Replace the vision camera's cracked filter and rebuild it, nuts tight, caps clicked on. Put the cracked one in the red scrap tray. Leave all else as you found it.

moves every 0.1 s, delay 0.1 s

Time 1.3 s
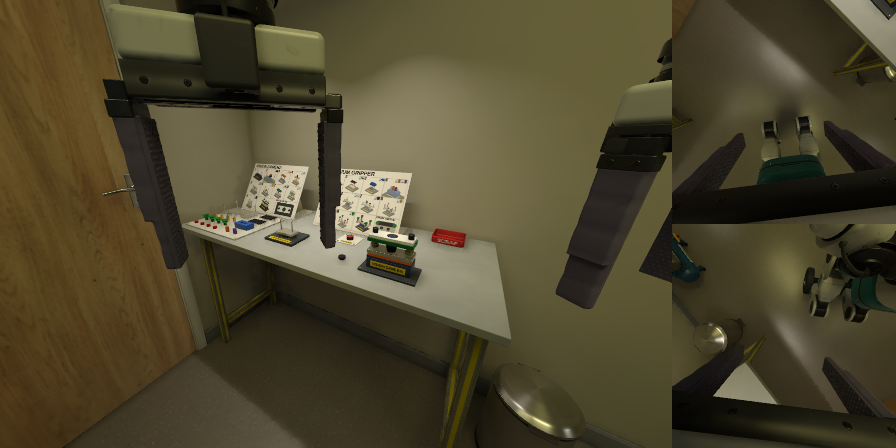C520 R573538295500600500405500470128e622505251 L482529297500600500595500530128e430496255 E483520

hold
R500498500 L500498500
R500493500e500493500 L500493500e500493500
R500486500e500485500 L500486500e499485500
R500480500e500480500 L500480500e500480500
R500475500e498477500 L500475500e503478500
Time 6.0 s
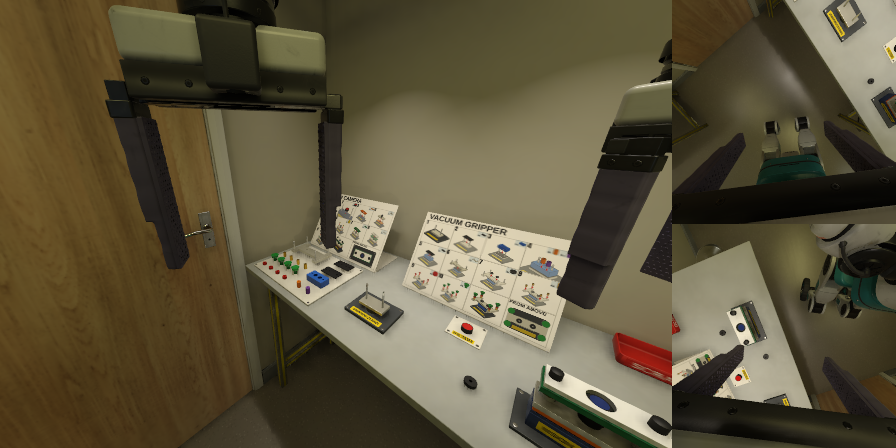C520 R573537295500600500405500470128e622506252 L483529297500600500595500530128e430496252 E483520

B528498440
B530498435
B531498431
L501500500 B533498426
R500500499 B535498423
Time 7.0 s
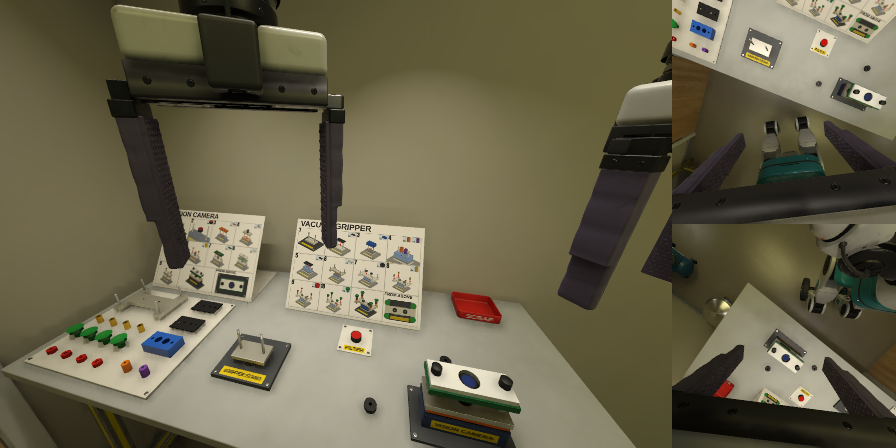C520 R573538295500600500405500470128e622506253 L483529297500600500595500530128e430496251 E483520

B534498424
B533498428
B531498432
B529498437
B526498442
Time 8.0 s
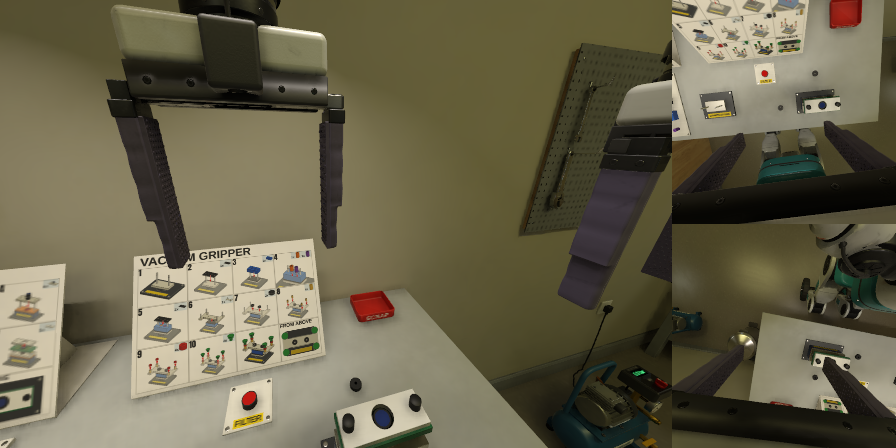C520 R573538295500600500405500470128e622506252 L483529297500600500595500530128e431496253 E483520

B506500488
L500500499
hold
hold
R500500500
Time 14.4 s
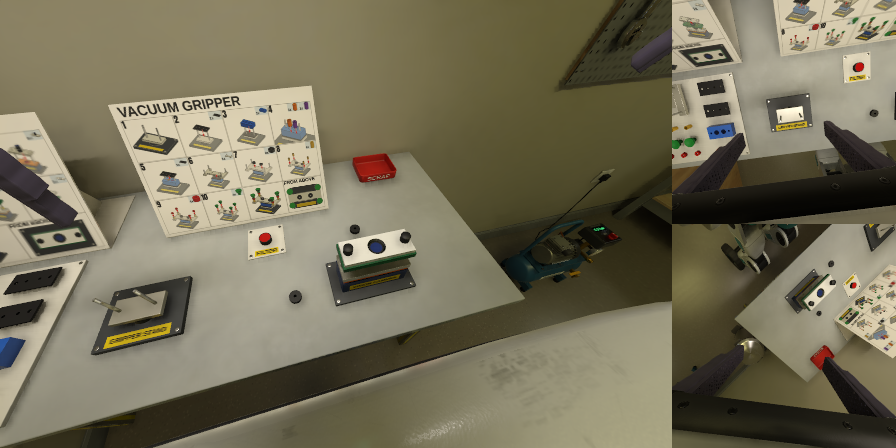C551 R582524296477593528424465554128e635514239 L401555286500600500597500525128e372513222 E486551

R494498506501521515500
R492496507501520515500e503519507
R489495507500519516500e502519513
R487494507500519516500e501517515
R486492507499518516500e500513516
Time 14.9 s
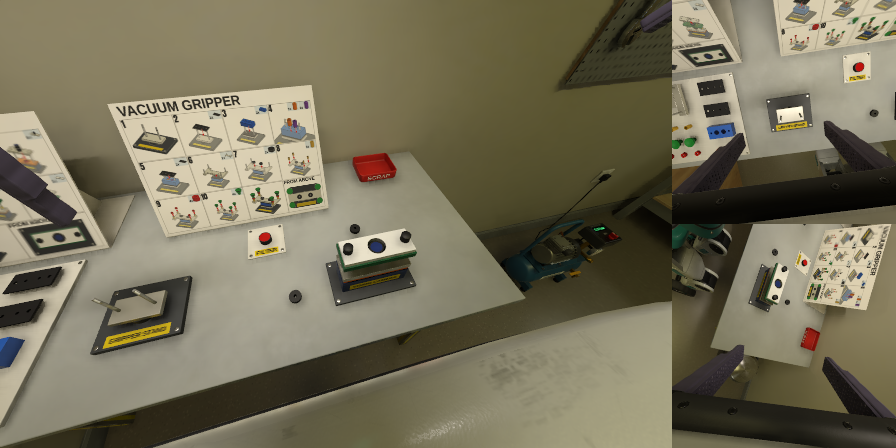C551 R578522300464583543468446578128e638525243 L401555286500600500597500525128e372513222 E486551

R484490506499517517500e499511519
R482488505499516517500e499510520
R481486504499515516500e497506520
R480485503499514516500e496501519
R479484501499513516500e495499518
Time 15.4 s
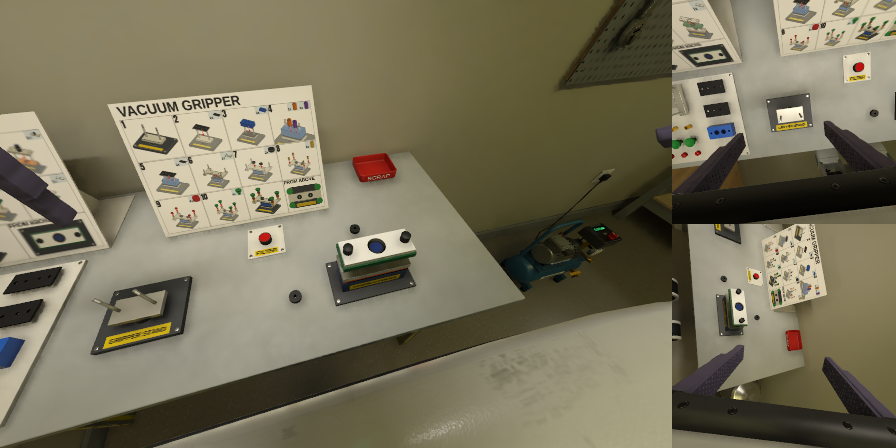C551 R568515303455571555512444582128e637531253 L401555286500600500597500525128e372513222 E486551

R477484500498512515500e493496519
R469492504494506510500e489490529
R461510510488496501500e483484537
R457525512485489492500e478483542
R458531510486487489500e475484540
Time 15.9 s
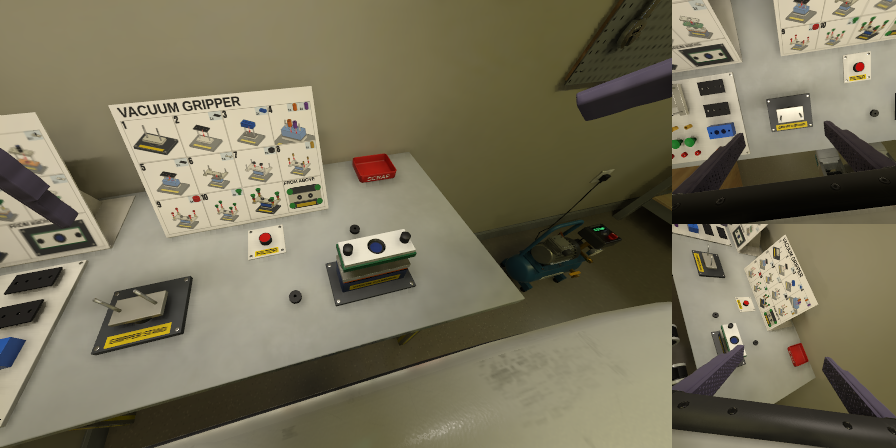C551 R553513305450569553529456585128e631527269 L401555286500600500597500525128e371513222 E486551

R461532505487488488500e473484536
R465532502488489487500e471486534
R469532500489489487500e471488530
R473532498490490487500e471489526
R476530497492492487500e471489523
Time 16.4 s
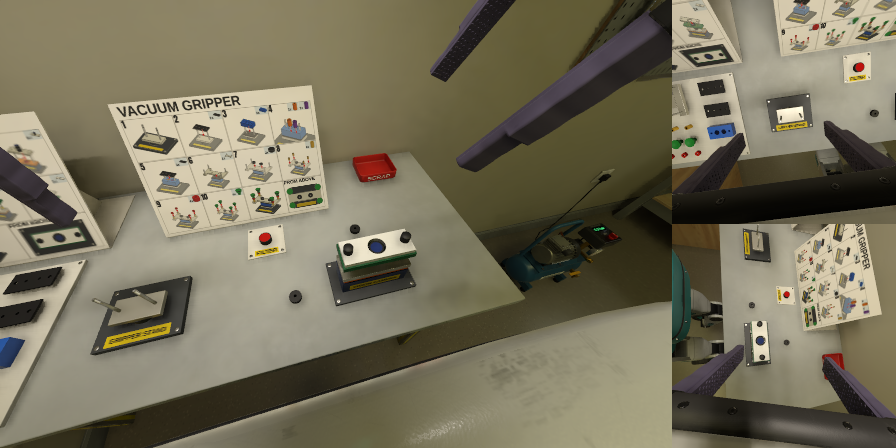C551 R533530308461590522500476597128e616519289 L401555286500600500597500525128e372513222 E486551

R479528496494493487500e472490520
R483525495494494488500e472491517
R487523495495495489500e476492513
R489521495496496490500e478493511
R491518496497496491500e480494509
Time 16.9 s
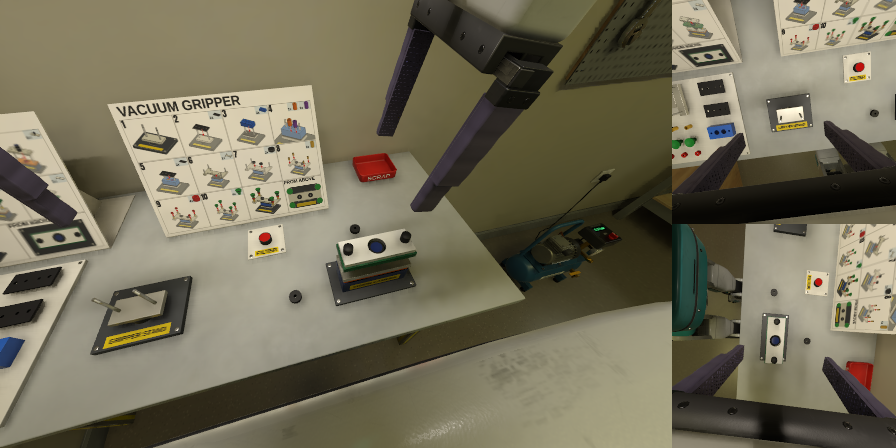C551 R521547305485599504482493598128e600513300 L401555286500600500597500525128e372513222 E486551

R493516497498496492500e483495507
R495513497499497493500e486496506
R497509498499498495500e489497504
R498507498499499497500
R499504499499499498500
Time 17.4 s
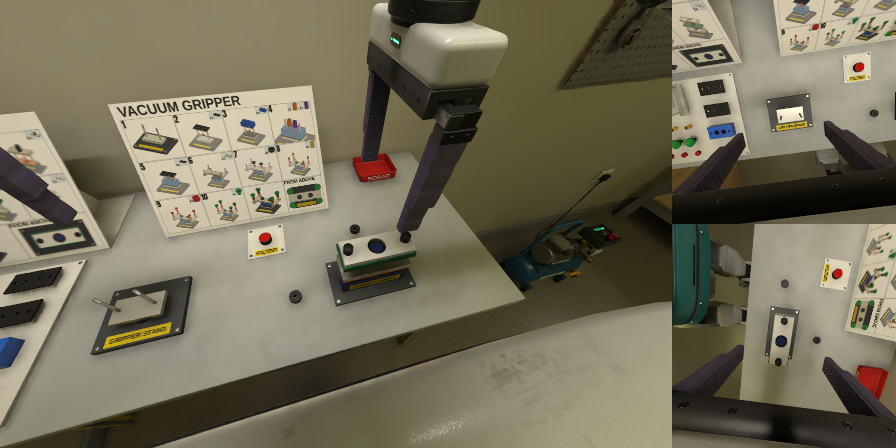C551 R518554304499600500476499597128e591510304 L401555286500600500597500525128e372513222 E486551

hold
hold
R493508498501500500460e498495499
R486517496501500500460e493492500
R480529495500500500460e487500505
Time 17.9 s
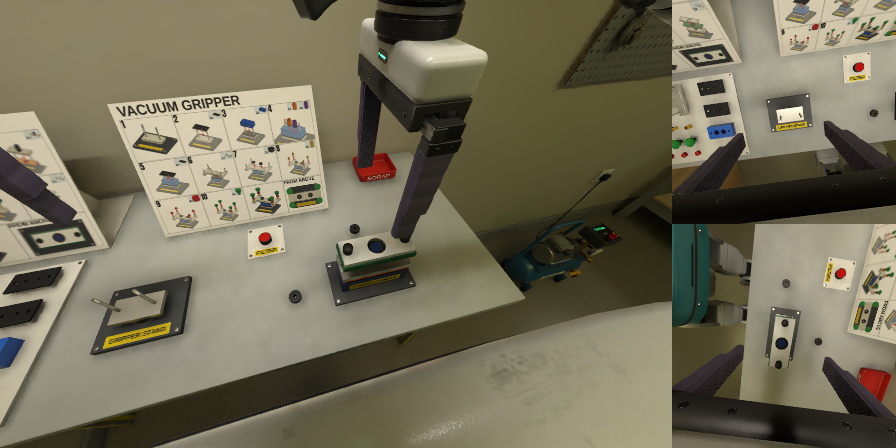C551 R517556303500600500475500597128e589509304 L401555286500600500597500525128e371513222 E486551

R477538494
R484535496500500501460
R493524498501500501460
R498512499501500501460
R500504500500500501471
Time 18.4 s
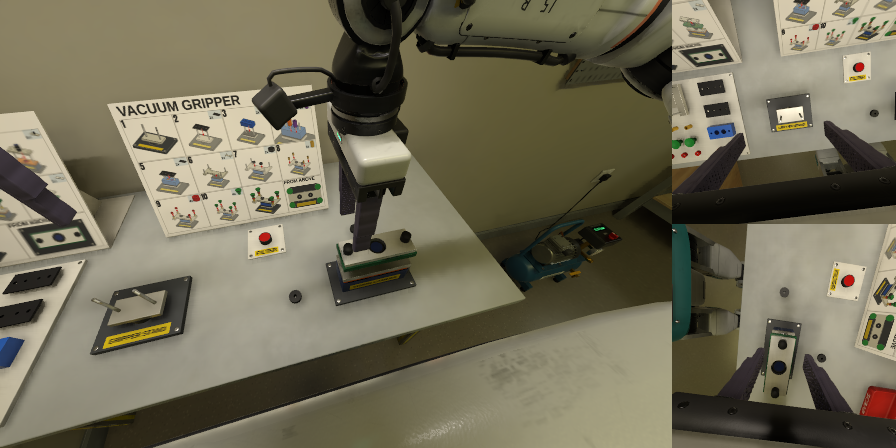C551 R508572301500600501475500597063e582513308 L401555286500600500597500525128e372513222 E486551

hold
hold
hold
hold
R498505499
R497512497
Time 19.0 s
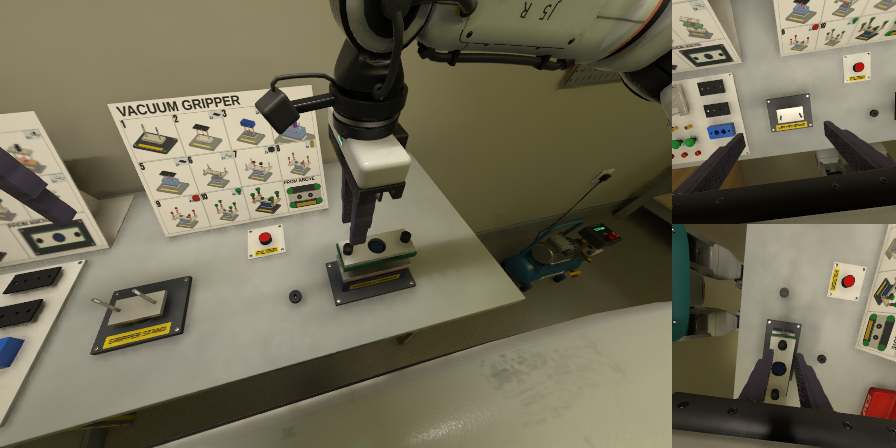C551 R508574301500600501475499597034e583514308 L401555286500600500597500525128e372513222 E486551

R497520497500501500500
R497524498
R498523498
R499518499
R500510500500500500500
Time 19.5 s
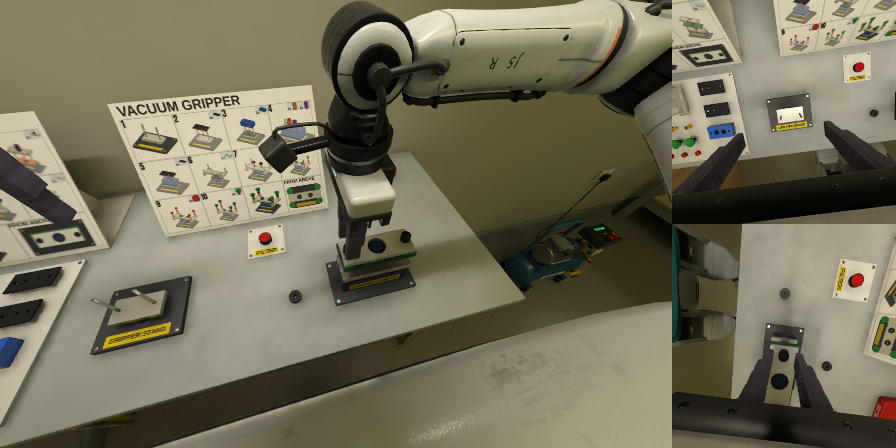C551 R507584299500600501476499597034e581518309 L401555286500600500597500525128e372513222 E486551

hold
R500500500
R500500500500500500466
hold
hold
hold
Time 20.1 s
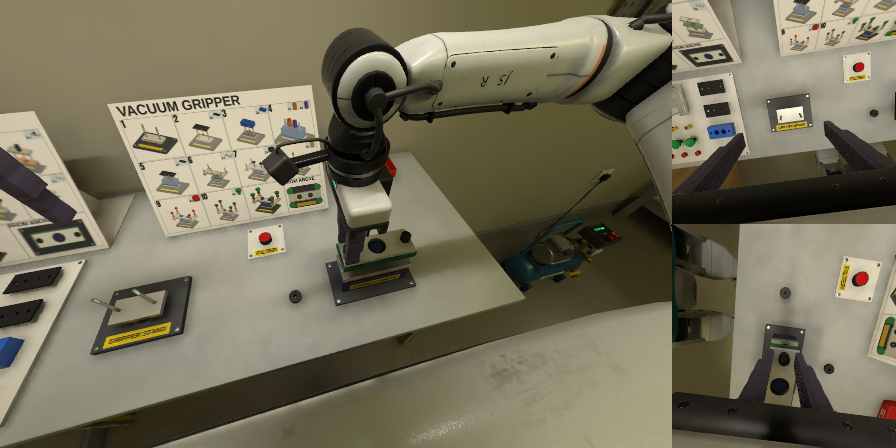C551 R507587299500600500476499597030e581520310 L401555286500600500597500525128e372513222 E486551

hold
hold
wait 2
R500492500
R499484501
R494480504
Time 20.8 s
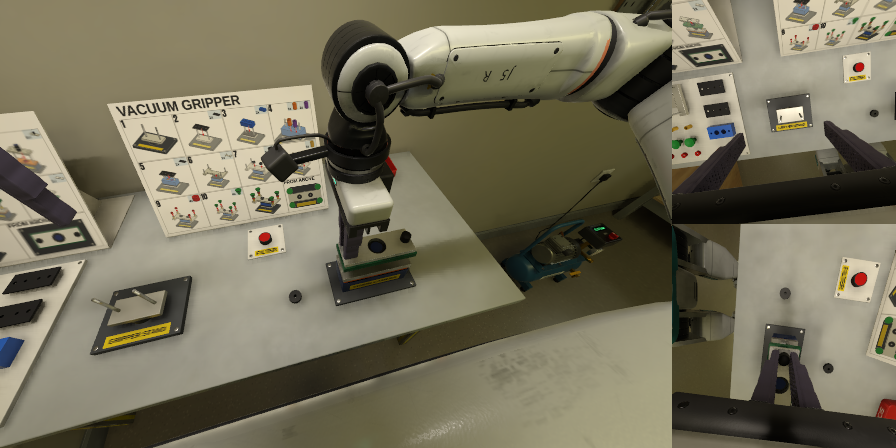C551 R507584299500600501476499597017e581519310 L401555286500600500597500525128e372513222 E486551

R486482508
R472489516e473492504
R461500523e463497506
R458512526e460505506
R460523524e463512505
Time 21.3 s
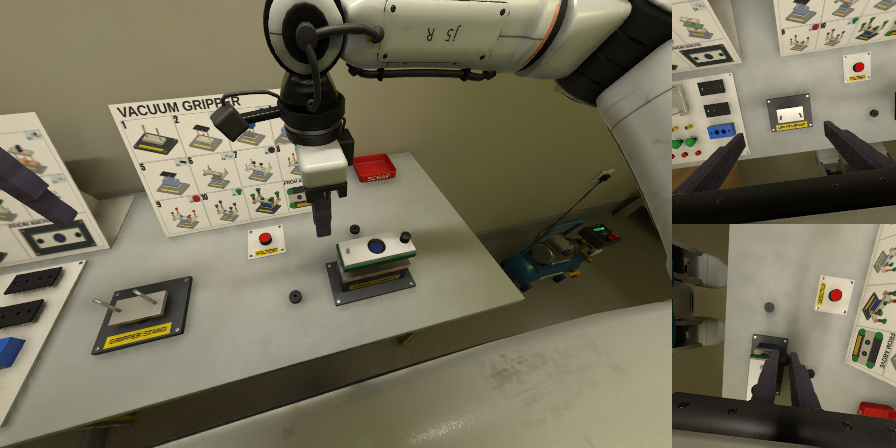C551 R493579308501600500476500597017e570516311 L401555286500600500597500525128e372513222 E486551

R470536518e472517504
R481547512
R491552507
R497551502
R500539500
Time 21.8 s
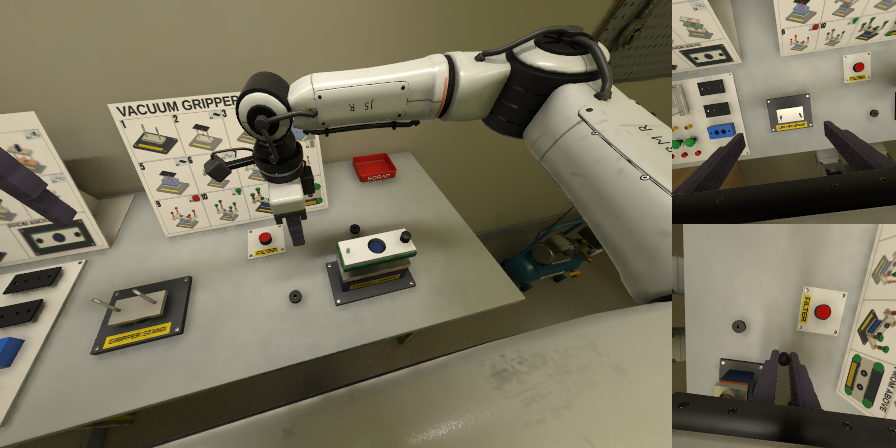C551 R481602315500600500476500597017e556526313 L401555286500600500597500525128e372513222 E486551

R500525500
R500512500
hold
hold
hold
R500507500
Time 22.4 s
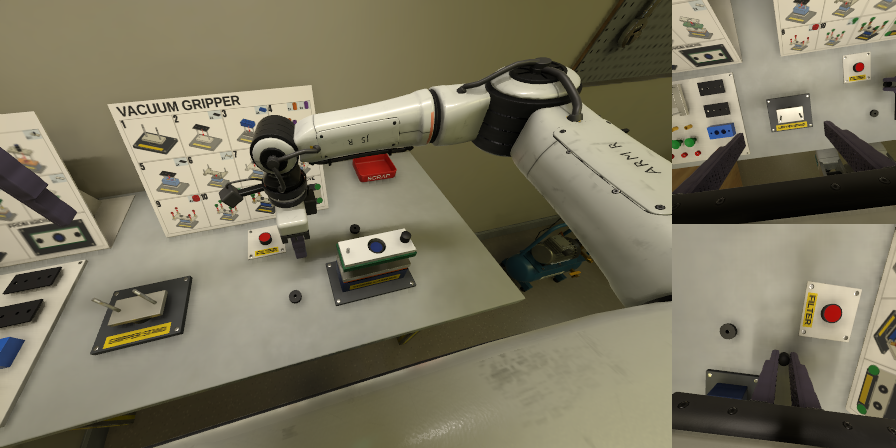C551 R481611315500600500476499597017e555532314 L401555286500600500597500525128e372513222 E486551

R500513500
R500514500
R500511500500500500517
R500506500
R500502500
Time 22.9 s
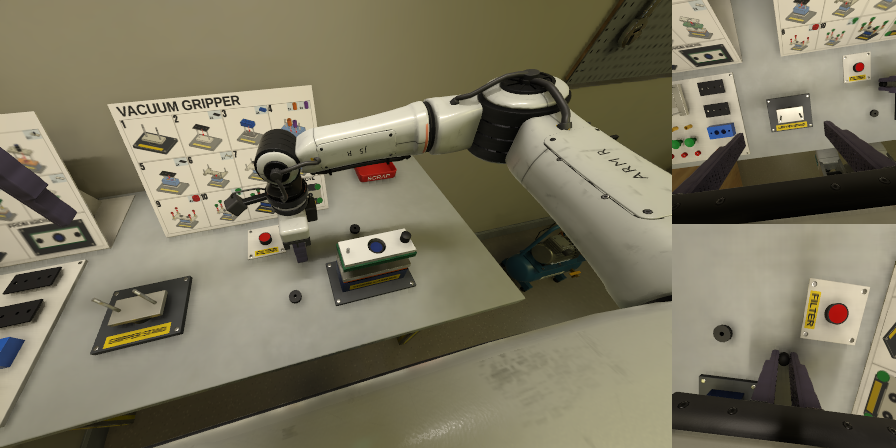C551 R481617315500600500476500597017e555535314 L401555286500600500597500525128e372513222 E486551

hold
hold
hold
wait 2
R500490500
R500478500
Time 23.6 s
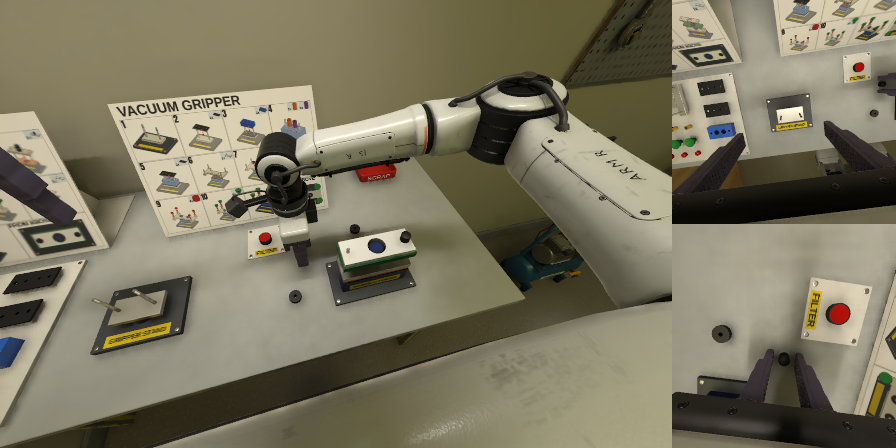C551 R481617315500600500476500597034e555535314 L401555286500600500597500525128e372513222 E486551

R500463500
R501450500
R504444499
R510445498
R524453496
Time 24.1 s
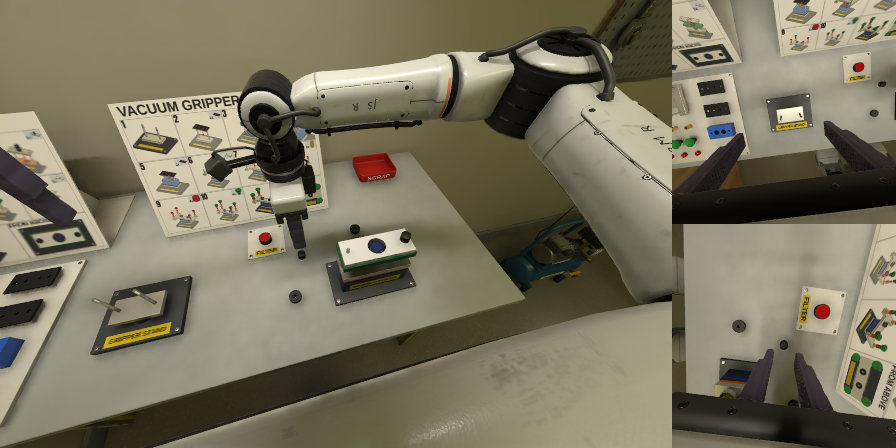C551 R482595315500600501476499597034e557524313 L401555286500600500597500525128e372513222 E486551

R538464494
R548478492e546488493
R555490491e553495490
R557498490e555502487
R558501490e555507483
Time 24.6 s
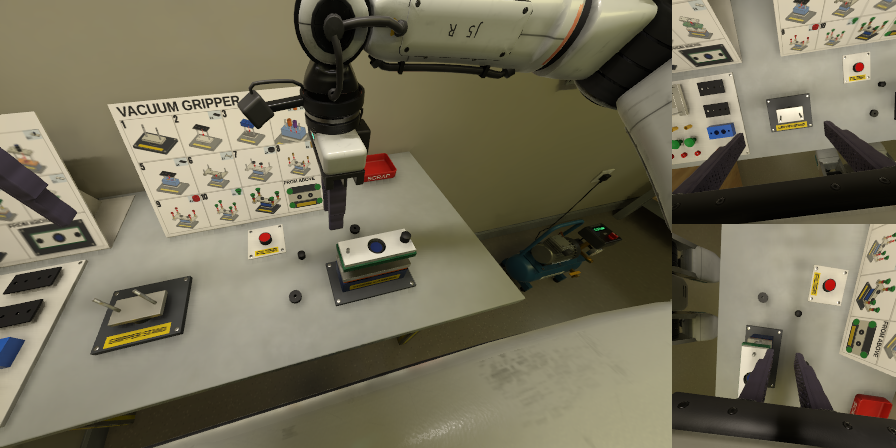C551 R500578312499600501476499597034e579516310 L401555286500600500597500525128e372513222 E486551

R556501490e553508479
R552503491e548509476
R538510494
R523517496
R510520498
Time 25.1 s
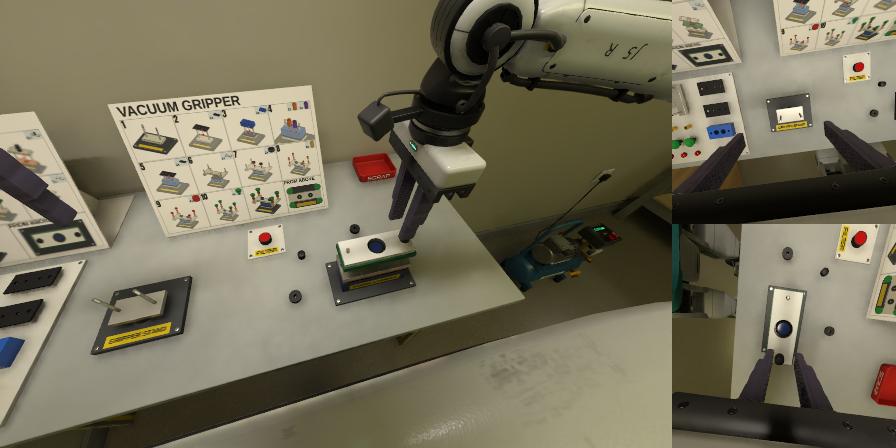C551 R529579307499600501476499597034e606521298 L401555286500600500597500525128e371513222 E486551

R503518499499500499466
R500511500
hold
hold
hold
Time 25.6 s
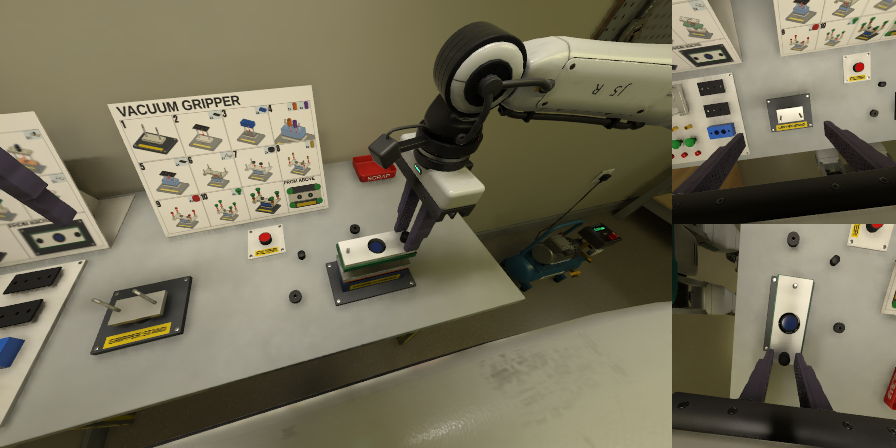C551 R533587306500600500476500597033e608524298 L401555286500600500597500525128e372513222 E486551

hold
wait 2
R500492500
R499484500
R492479499
R483482498
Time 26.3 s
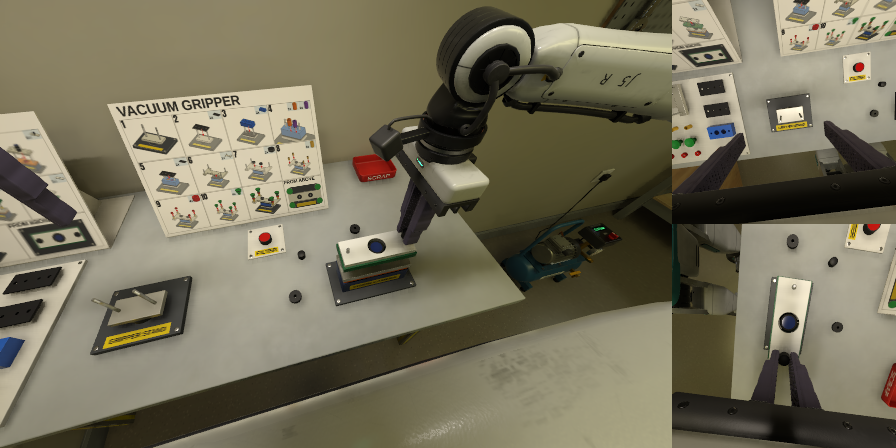C551 R533583306500600500476500597017e608523297 L401555286500600500597500525128e372513222 E486551

R468489498e470485516
R454497498
R447500497
R444500496
R444500496
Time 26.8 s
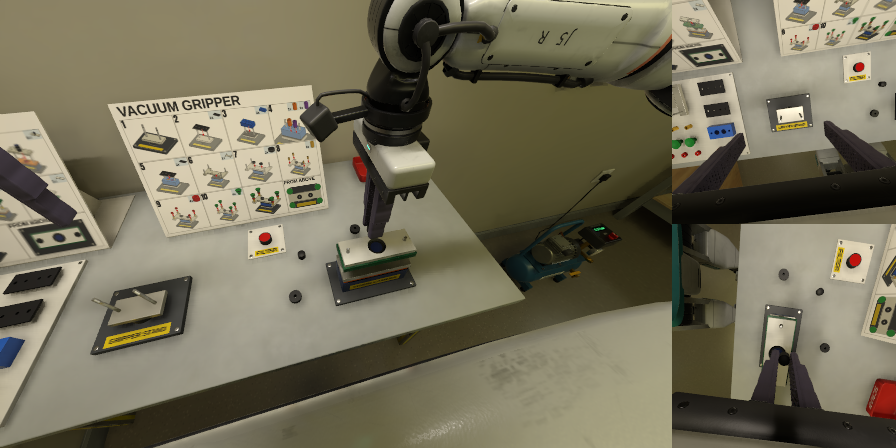C551 R517578305501600500476501597017e588516307 L401555286500600500597500525128e372513222 E486551

R445503496
R447512497
R452522497e454505503
R464535498
R476546499
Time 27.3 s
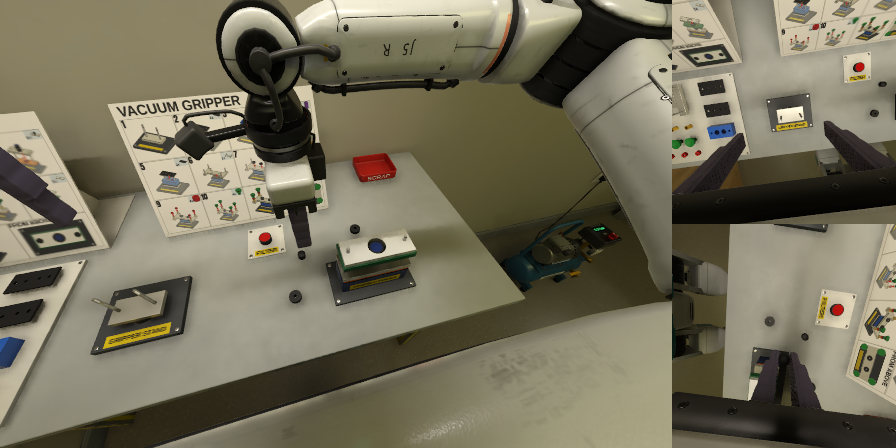C551 R485583302501600499476501597017e558516312 L401555286500600500597500525128e372513222 E486551

R489552500
R497551501
R500540500
R501526500
R501512500
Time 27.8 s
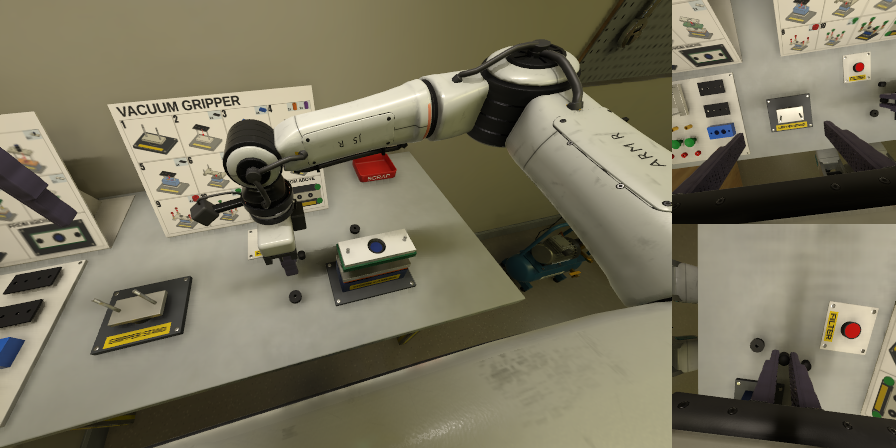C551 R478608302500600500476500597017e551529313 L401555286500600500597500525128e372513222 E486551

hold
R500500501
hold
R500501500
R500507499
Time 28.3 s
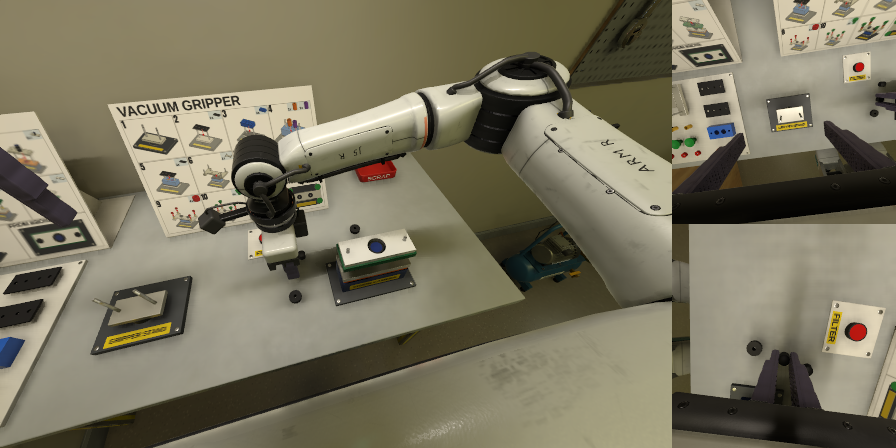C551 R478611302500600500476500597017e551531313 L401555286500600500597500525128e372513222 E486551

R500513500
R500514501
R500511500500500500517
R500505500
R500501500
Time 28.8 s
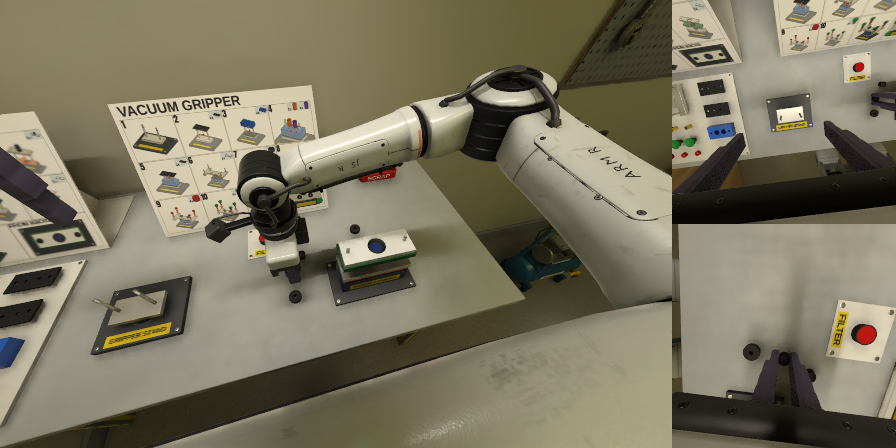C551 R478617302500600500476500597017e550534313 L401555286500600500597500525128e372513222 E486551

hold
hold
hold
hold
hold
R500491500
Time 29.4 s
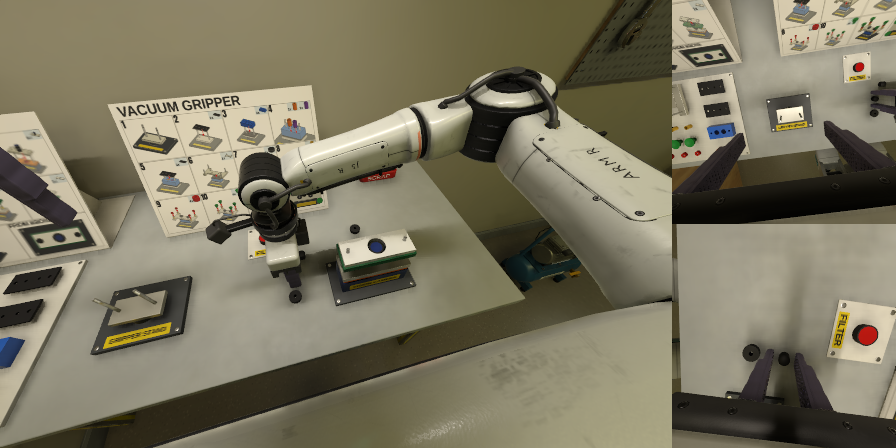C551 R478617302500600500476500597034e550534314 L401555286500600500597500525128e372513222 E486551

R500478500
R500462500
R501450500
R505444500
R511444500500500500530
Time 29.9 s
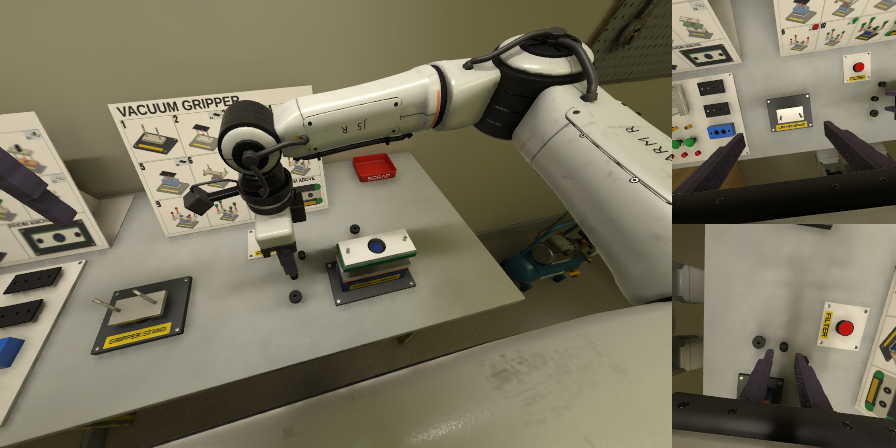C551 R478598302500600500476500597034e552526313 L401555286500600500597500525128e372513222 E486551

R525453500
R539464500e540481496
R550479501e548488494
R557491501
R558498500
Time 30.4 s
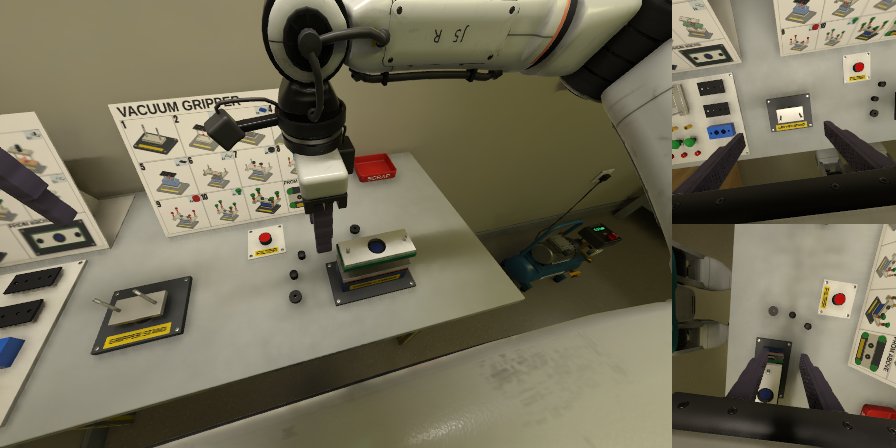C551 R495579303499600501476499597051e570514311 L401555286500600500597500525128e372513222 E486551

R555502500
R541510500
R525519500
R512525501
R504526500500500499460
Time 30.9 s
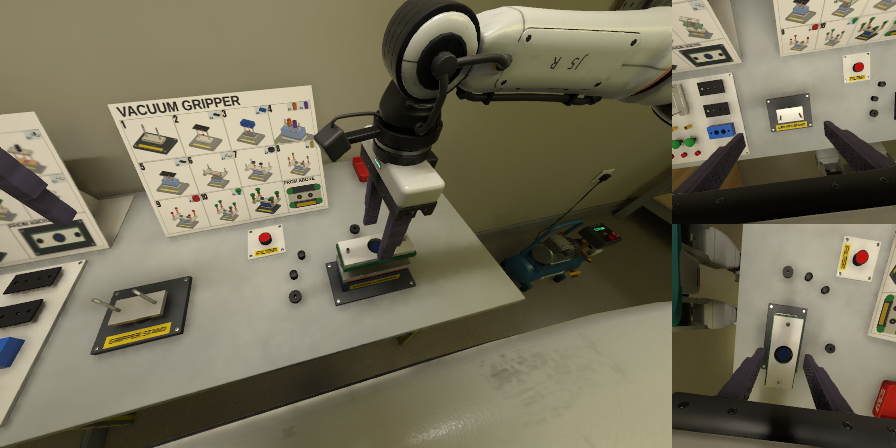C551 R519582303499600501476499597064e594519305 L401555286500600500597500525128e371513222 E486551

R501517500500500499460
R500506500500500500460
hold
hold
R500500500500500500460
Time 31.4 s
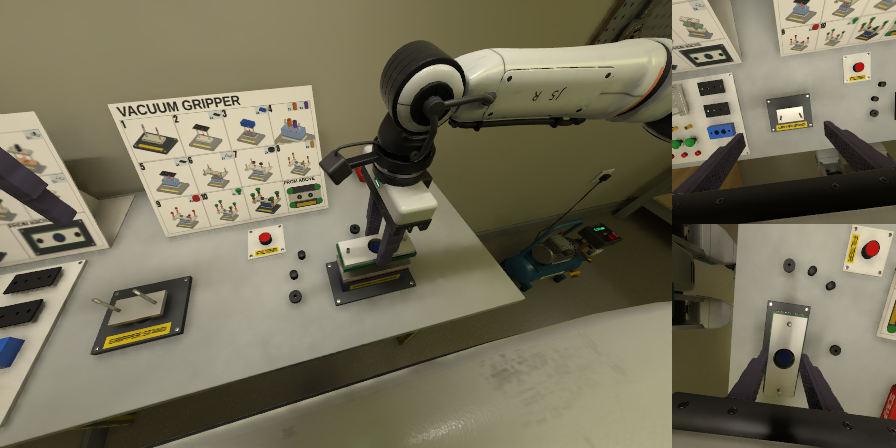C551 R520589303500600501476499597049e595523305 L401555286500600500597500525128e372513222 E486551

R500500500500500500490
R500500500500500500490
R500500500500500500490
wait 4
R500487500
R498475500500499500500e498486498
R492474497500494500500e490485501
R483479493500486500500e482487505
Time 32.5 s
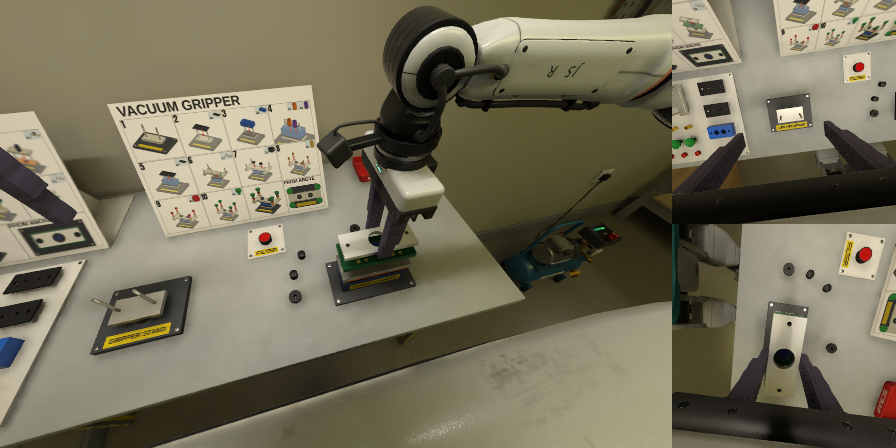C551 R519582303500600501474499597049e595520305 L401555286500600500597500525128e372513222 E486551

R468488489500474500500
R455496484500464500500
R449500481500459500500
R446500480500456500500
R446501480500455500500
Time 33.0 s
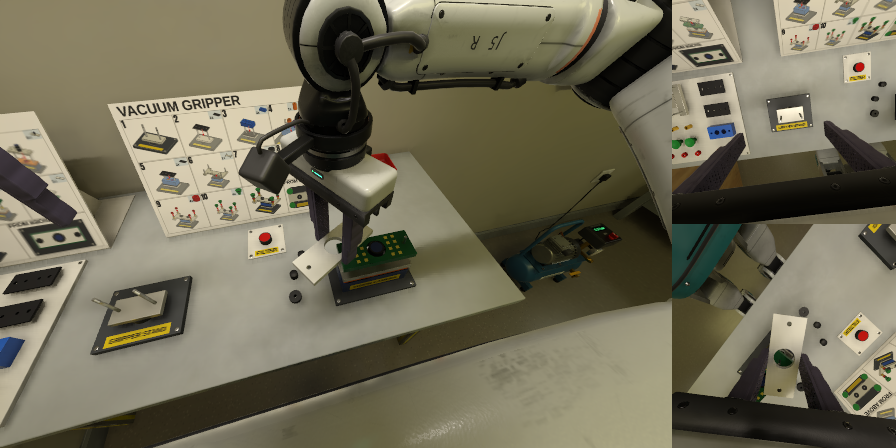C551 R498578294501600500423500564049e574516311 L401555286500600500597500525128e372513222 E486551

R446502480500456501500e443502500
R448509481499458501500e447506496
R451519483500461501500e451513494
R462534487500470501500e463520495
R475546492500480501500
